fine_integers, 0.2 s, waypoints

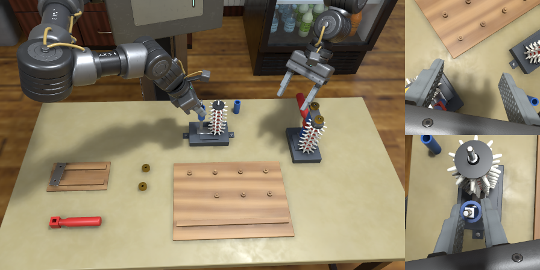R 366 32 898, 0 49 -87, 100 0 0, 22. L 485 262 998, 25 -43 -87, -86 -50 0, 68. Base. Camera 1020 -176 1672, -57 19 -80, 29 96 2
36624,3198,89802,-19280,-19323,-5096,2156,48506,26227,99782,24331,-14016,6535,6769,0,0,0

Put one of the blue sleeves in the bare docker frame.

36632,3172,85727,-19280,-19298,-5114,6,48462,26224,99876,24321,-14011,6535,6769,4,0,5
